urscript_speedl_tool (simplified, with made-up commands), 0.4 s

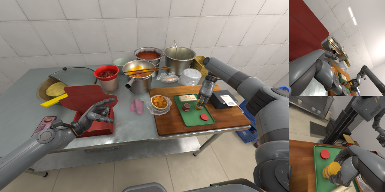R 376 528 462, 0 100 1, -57 1 -82, 39, tips 17 17 124, 26 73 125, 6 73 125, -14 42 56. L -147 396 293, 99 -1 15, 15 -11 -98, 71, tips 17 13 122, 29 -105 123, 6 -44 75, -13 -40 67. Base. Head -8 46. Camera 628, 0 72 69, 100 0 0

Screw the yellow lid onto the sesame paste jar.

right: speedl(in_tool([0.002, 0.002, 0.041, 0.00, 0.00, 0.00]), a=5)
right: rq_move(192)
right: set_thumb([0.000, 0.000, 0.000])
right: set_index([0.000, 0.000, 0.000])
right: set_middle([0.000, 0.000, 0.000])
right: set_ring([0.000, 0.000, 0.000])
left: speedl(in_tool([0.000, 0.000, 0.000, 0.00, 0.00, 0.00]), a=5)
left: rq_move(67)
left: set_thumb([0.000, 0.000, 0.000])
left: set_index([0.000, 0.000, 0.000])
left: set_middle([0.000, 0.000, 0.000])
left: set_ring([0.000, 0.000, 0.000])
set_base([0.000, 0.000, 0.000])
set_head([0.00, 0.00])
